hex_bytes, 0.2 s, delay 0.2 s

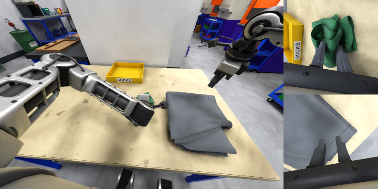R 304 247 322, 2 98 18, 66 -15 74, 23. L 11 384 320, 5 66 75, -4 75 -66, 23. Base. Head 11 45. Camera 428, 0 70 71, 100 0 0

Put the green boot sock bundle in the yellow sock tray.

800800800800800800CA88068067627D680B7F7C34800800800800800
